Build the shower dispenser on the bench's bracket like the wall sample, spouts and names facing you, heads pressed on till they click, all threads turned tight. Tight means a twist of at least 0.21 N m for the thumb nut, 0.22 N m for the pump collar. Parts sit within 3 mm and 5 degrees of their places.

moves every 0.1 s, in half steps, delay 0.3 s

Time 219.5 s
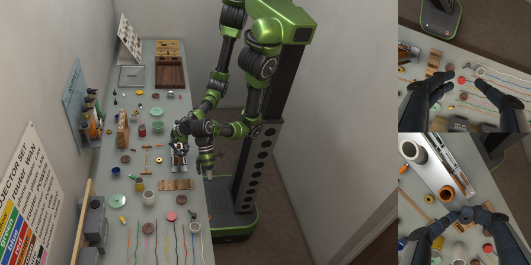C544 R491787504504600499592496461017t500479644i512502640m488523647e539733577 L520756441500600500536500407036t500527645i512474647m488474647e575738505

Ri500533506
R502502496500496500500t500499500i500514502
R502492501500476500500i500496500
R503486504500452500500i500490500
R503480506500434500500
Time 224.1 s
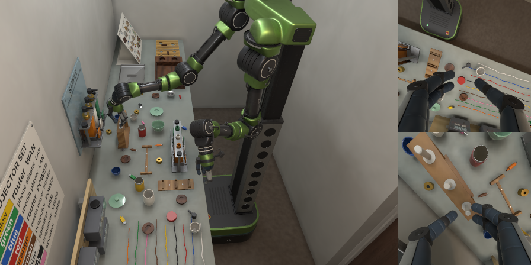C544 R404781548505600498591495460026t500478646i512521647m488521647e495715579 L520756441500600500536500407036t500527645i512474647m488474647e575738505

Rt500504500i500495500m500496500
R502498501t500505500i500494500m500495500
Rt500505500i500494500m500495500
Rt500505500i500494500m500495500
Rt500505500i500494500m500495500
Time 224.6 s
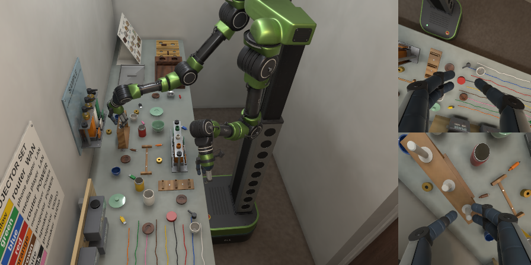C544 R404783548505600498591495460020t500481646i512517647m488518647e495715580 L520756441500600500536500407036t500527645i512474647m488474647e575738505

Rt500505500i500494500m500495500
Rt500505500i500494500m500495500
Rt500505500i500494500m500495500
Rt500505500i500495499m500494500
Rt500505500m500494500
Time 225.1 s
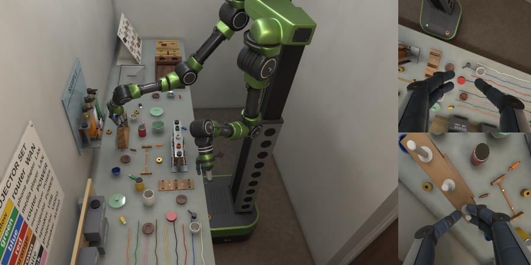C544 R404783548505600498591495460006t500487646i512510647m488512647e495715579 L520756441500600500536500407036t500527645i512474647m488474647e575738505

Rt500503498i500497498m500498498
Rt500506496i500494497m500496497
Rt500508495i500493497m500494496
Rt500505497i500495498m500495498
hold
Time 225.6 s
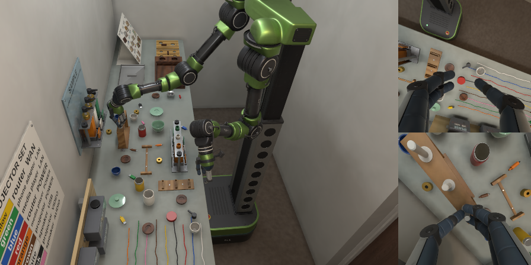C544 R404783548505600498591495460000t500493645i512504646m488508646e495715579 L520756441500600500536500407036t500527645i512474647m488474647e575738505

Rt500503499
hold
hold
R502490501499500497500
R501480503497500494500
R501460503
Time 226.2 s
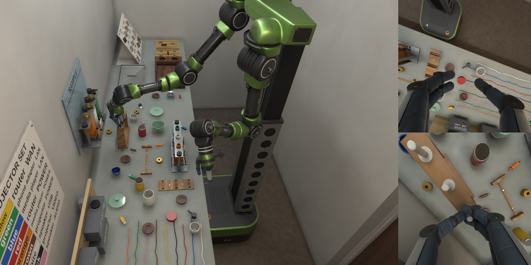C544 R404783548505600498591495460000t500495643i512502645m488505645e495715579 L520756441500600500536500407036t500527645i512474647m488474647e575738505

R503442504
R502422501
R504408502
R504398502
R504396502m500497499
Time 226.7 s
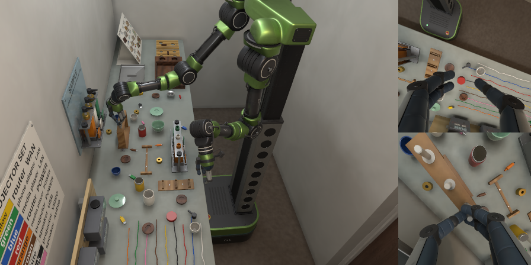C544 R404777548507600496591492460000t500495643i512502645m488505645e495714580 L520756441500600500536500407036t500527645i512474647m488474647e575738505

R504394502t500504498i500496498
R504394502t500505498i500495498m500496498
R506398501501498498500t500506497
R513404498501496498500i500495498m500495498
R532420490501492498500
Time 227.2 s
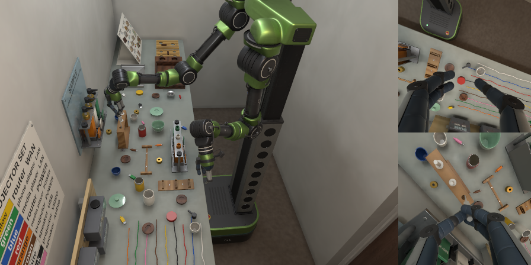C544 R404758548507600496591492460000t500495643i512502645m488505645e494713579 L520756441500600500536500407036t500527645i512474647m488474647e575738505

R555436482500488500500
R589450468500482500500
R618458457500478500500
R641464448501476498500
R654470446501474498500
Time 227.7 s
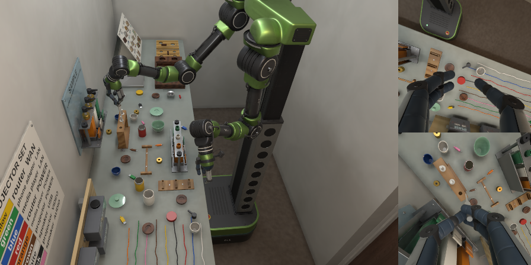C544 R411740546507600497593492465000t500496643i512502645m488504645e496714578 L520756441500600500536500407036t500527645i512474647m488474647e575738505

R660478443501474498500
R663482442501474498500
R664486443501474498500
R664490443499474497500
R664494443499472497500
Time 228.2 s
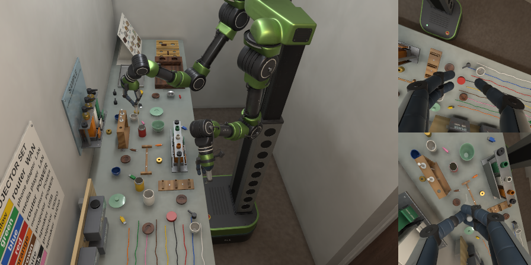C544 R436735535507600498598493480000t500496643i512502645m488503645e511724576 L520756441500600500536500407036t500527645i512474647m488474647e575738505

R663498442499472497500
R656504445501474498500
R644512450501476498500
R616526460499480497500
R586536471499484497500
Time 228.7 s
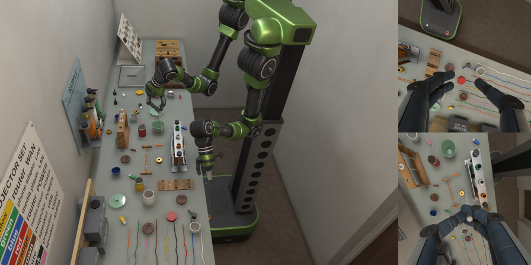C544 R468733523508600500600492498000t500496643i512502645m488503645e527730575 L520756441500600500536500407036t500527645i512474647m488474647e575738505

R551544484
R527546492
R512536499500496500500
R506522501
hold
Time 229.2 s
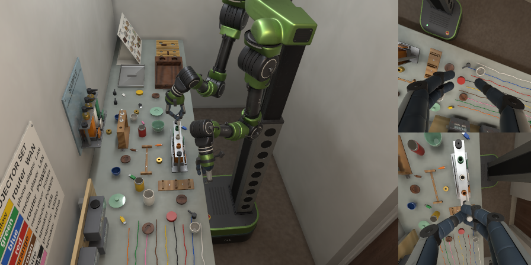C544 R487739516508600501599492509000t500496643i512502645m488503645e535733578 L520756441500600500536500407036t500527645i512474647m488474647e575738505

R504502502498500499500
hold
hold
R503498504500500500500
hold
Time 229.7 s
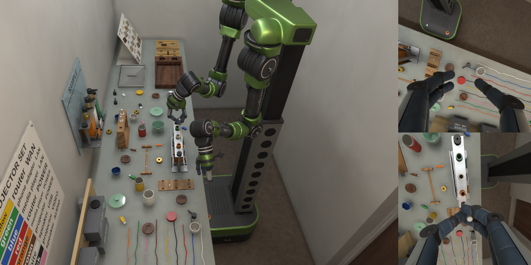C544 R488743516509600501599491511000t500496643i512502645m488503645e536733580 L520756441500600500536500407036t500527645i512474647m488474647e575738505

R503500504499500502500
R501510503498500508500
R501520503498500512500
R503534504498500512500
R503548504497500510500
R503568504
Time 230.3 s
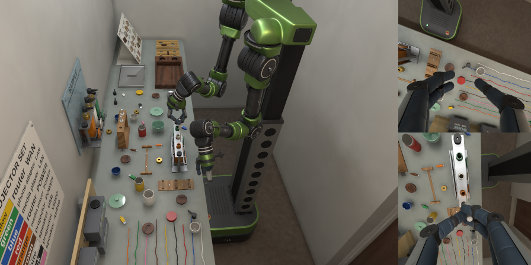C544 R487745516505600500599495511000t500496643i512502645m488503645e537734581 L520756441500600500536500407036t500527645i512474647m488474647e575738505

R501584503
R501594503
R501600503
R503602504
R503598504
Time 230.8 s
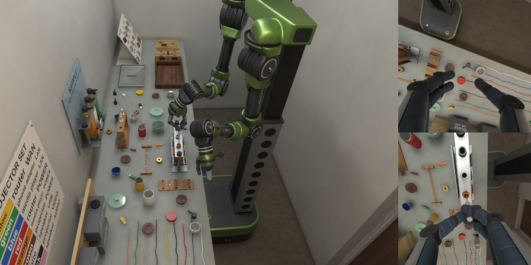C544 R487758516502600500599498511000t500496643i512502645m488503645e541736588 L520756441500600500536500407036t500527645i512474647m488474647e575738505

R503584504
R503566504
R503546504
R502532501
R504520502
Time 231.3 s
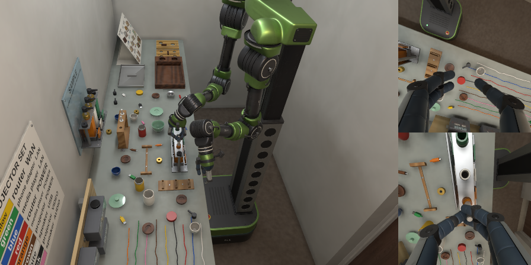C544 R487776516502600500599498511000t500496643i512502645m488503645e544737592 L520756441500600500536500407036t500527645i512474647m488474647e575738505

hold
hold
hold
hold
hold
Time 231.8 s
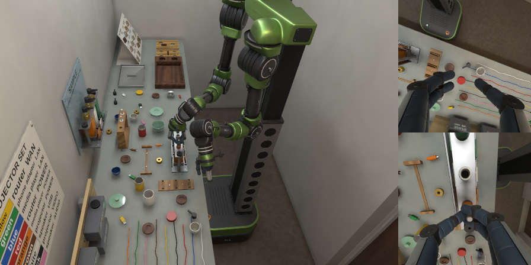C544 R487780516502600499599498511000t500496643i512502645m488503645e545737593 L520756441500600500536500407036t500527645i512474647m488474647e575738505

Rt500500499i500500499m500502500
Rt500490501i500511501m500511501
Rt500483503i500518502m500516502
Ri500518502m500516502
Rt500491501i500516501m500514501
Ri500510500
Ri500502500m500502500
